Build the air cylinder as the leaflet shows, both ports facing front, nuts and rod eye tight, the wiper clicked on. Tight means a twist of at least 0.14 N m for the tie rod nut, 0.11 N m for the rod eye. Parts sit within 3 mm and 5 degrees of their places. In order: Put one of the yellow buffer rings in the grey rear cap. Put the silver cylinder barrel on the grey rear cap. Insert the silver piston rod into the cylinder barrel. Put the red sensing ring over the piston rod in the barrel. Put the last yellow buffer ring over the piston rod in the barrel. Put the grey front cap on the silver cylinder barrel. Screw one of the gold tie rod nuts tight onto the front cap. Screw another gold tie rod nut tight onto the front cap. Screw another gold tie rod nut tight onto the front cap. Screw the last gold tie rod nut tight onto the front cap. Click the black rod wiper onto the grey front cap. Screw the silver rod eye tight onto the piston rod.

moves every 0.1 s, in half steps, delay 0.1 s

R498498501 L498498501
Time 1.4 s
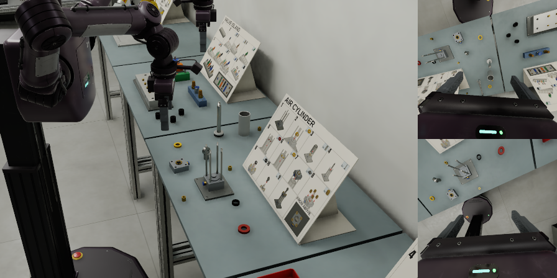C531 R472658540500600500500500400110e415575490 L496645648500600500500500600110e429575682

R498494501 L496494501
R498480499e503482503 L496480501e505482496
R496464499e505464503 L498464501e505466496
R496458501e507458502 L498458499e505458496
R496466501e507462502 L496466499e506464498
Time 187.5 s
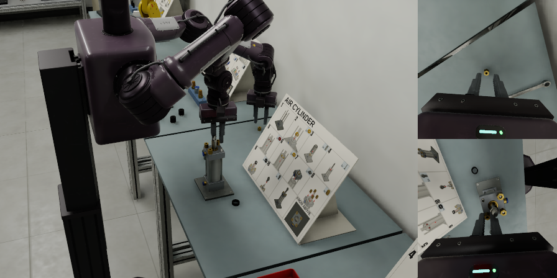C531 R508699575500600500400500494012e523580519 L552731663500600499596500471027e485628650

R498498499500614500500e522530489
R498498499500614500500
R498498499500612500500
R498498499502612499500e516528489
R498498499500614500500
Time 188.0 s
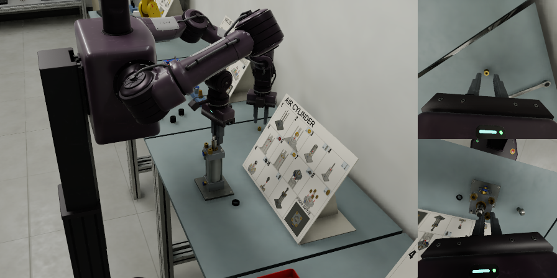C531 R508699575500600499440500580012e529589515 L552731663500600499596500471027e485627650

R498498499500614500500
R498498499500614500500e514528492
R498498499501614498500
R498498499499614498500
R498498499500614500500e509528495
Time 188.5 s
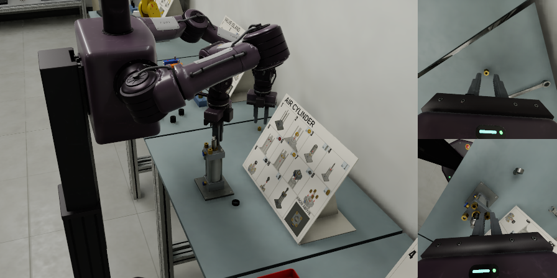C531 R508699575500600500553500585012e533597513 L552731663500600499596500471027e485627650

R498498499500612500500
R498498499500614500500e500502500
R498498499502606499500
R498498499502564499500e501502496
R498498499500522500500
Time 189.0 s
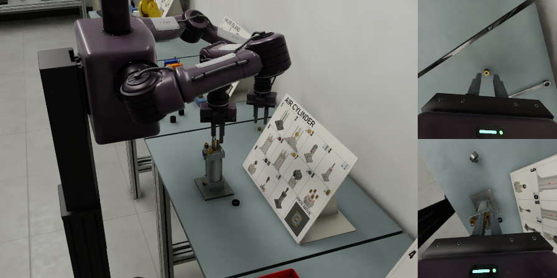C531 R508699575500600500600500495012e534601512 L552731663500600499596500471027e485627650

hold
hold
R498498499500500500515
R498498499500500500506
hold
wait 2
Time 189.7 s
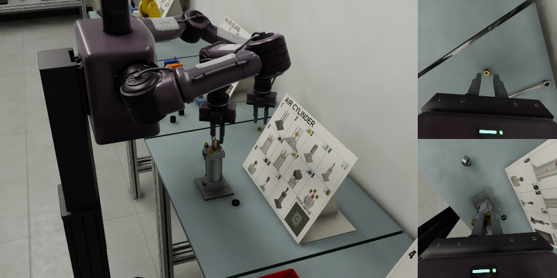C531 R508699575500600500599500485015e534601512 L552731663500600499596500471027e485628650

hold
R499498496
R499490498
R500484500500496500500
R501488502500478500500
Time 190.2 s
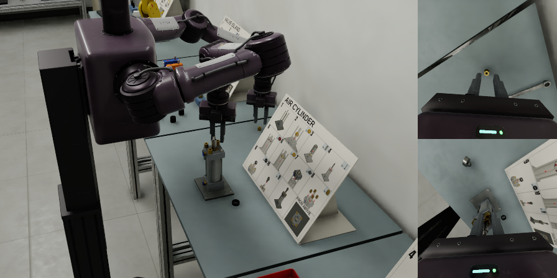C531 R508697575500600500599500486018e534600512 L552731663500600499596500471027e485628650

R504494505502456499500
R501498504502426499500
R500500500500398500500e490476509
R499500496500388500500
R499498496500386500500
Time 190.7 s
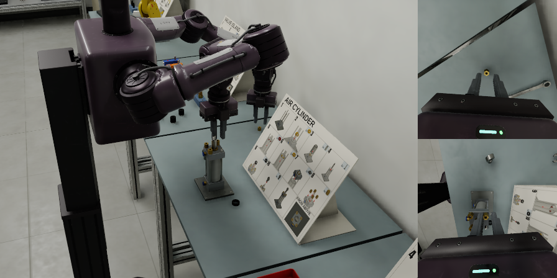C531 R509696576500600500587500550018e532596513 L552731663500600499596500471027e485628650

R497498497500386500500e486472508
R498498499502386499500
R499498496502386499500e484470509
R499500496500386500500
R499498498500386500500
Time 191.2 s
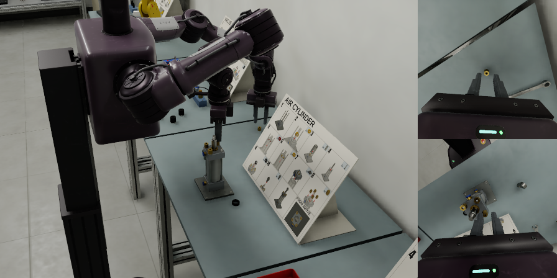C531 R509696576500600500495500600018e528588515 L552731663500600499596500471027e485627650

R498498499500386500500e480472510
R497498497500386500500
R499498496502386499500
R499498496502386501500e477474513
R499500496500386500500
